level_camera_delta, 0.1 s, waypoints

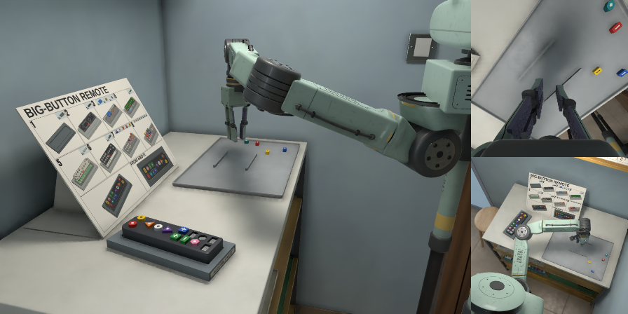R 6 324 1104, 1 100 -1, 88 0 47, 23. Camera 419, 0 34 94, 100 0 0

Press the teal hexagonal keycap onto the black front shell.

R513500557501508501500
